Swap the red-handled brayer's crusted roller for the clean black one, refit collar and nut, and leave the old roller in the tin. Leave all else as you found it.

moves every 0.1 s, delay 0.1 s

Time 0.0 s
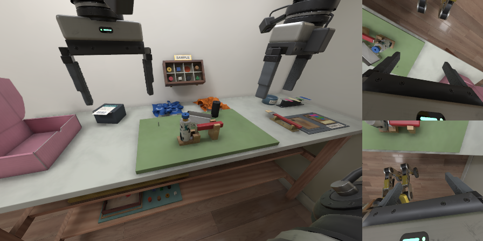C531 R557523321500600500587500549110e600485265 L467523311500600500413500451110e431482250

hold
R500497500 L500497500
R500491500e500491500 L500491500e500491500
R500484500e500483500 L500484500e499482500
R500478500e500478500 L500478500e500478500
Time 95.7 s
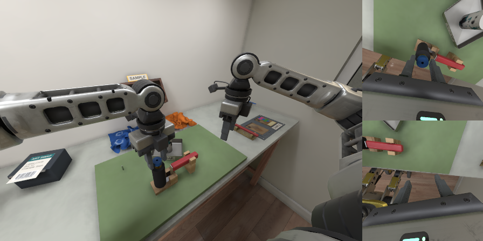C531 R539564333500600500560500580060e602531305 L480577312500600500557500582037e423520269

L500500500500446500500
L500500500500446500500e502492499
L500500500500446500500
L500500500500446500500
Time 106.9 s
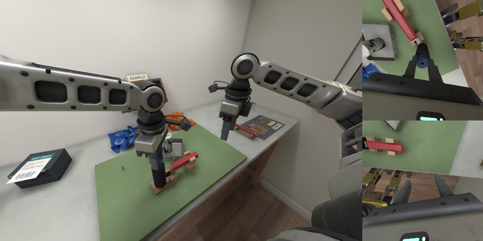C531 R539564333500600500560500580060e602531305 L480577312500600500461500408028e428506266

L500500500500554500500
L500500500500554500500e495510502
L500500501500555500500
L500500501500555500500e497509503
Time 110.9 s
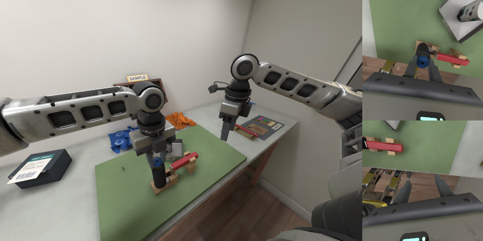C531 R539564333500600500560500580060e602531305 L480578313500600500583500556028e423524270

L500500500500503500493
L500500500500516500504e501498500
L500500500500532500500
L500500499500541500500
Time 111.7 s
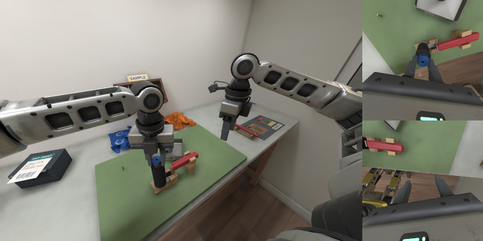C531 R539564333500600500560500580060e602531305 L480577312500600501600500503028e422525270

hold
L500500500500500500500
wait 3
L500500501500500500521
hold
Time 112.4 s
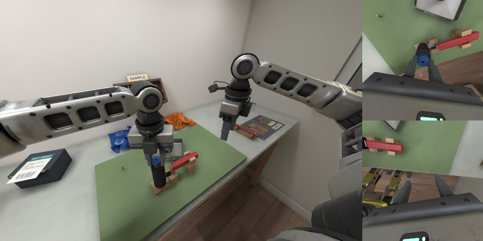C531 R539564333500600500560500580060e602531305 L480577312500600501600500503037e421525269

L500500500
hold
L500497500499501500500
L501488500499502501500
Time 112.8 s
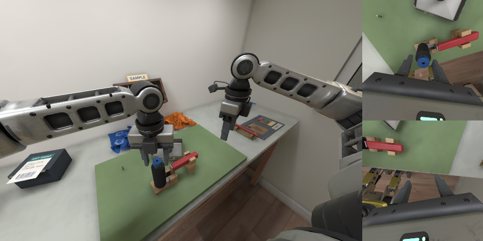C531 R539564333500600500560500580060e602531305 L480577312500600500600500502049e422525270

L500478498500502501500
L495469493
L487467484500500500531
L477473473e472485483
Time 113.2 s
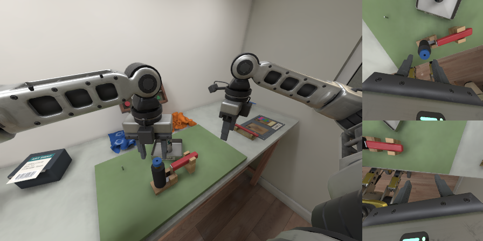C531 R539564333500600500560500580060e602531305 L477565309499600500600501500061e419519267

L471480465e464488477
L470483462e464492475
L472486466499500500500e469495476
L479489474
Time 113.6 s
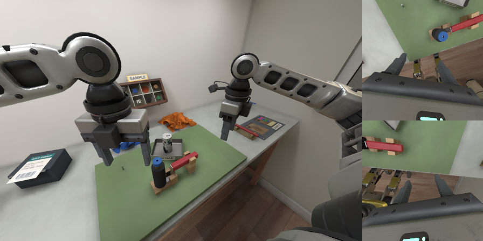C531 R539564333500600500560500580060e602531305 L465556294499600501600501500080e404515257

L487493484
L494497493
hold
hold
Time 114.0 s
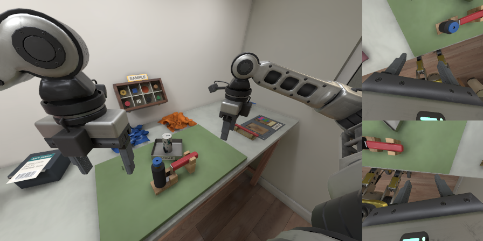C531 R539564333500600500560500580060e602531305 L461554289499600500600501500080e401514254

hold
hold
hold
hold
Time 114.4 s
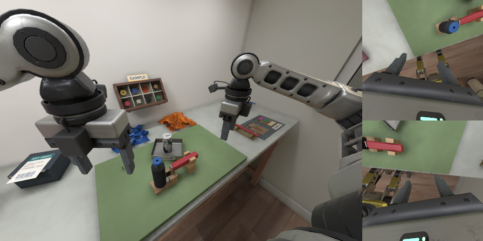C531 R539564333500600500560500580060e602531305 L461555289499600500600501500080e401514254

hold
hold
hold
hold
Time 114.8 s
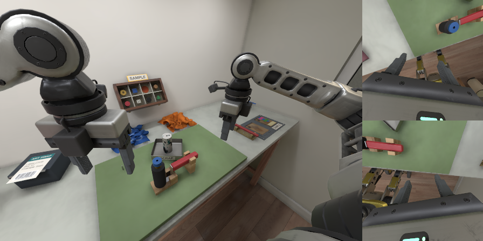C531 R539564333500600500560500580060e602531305 L461555289499600500600501500080e401514254

done
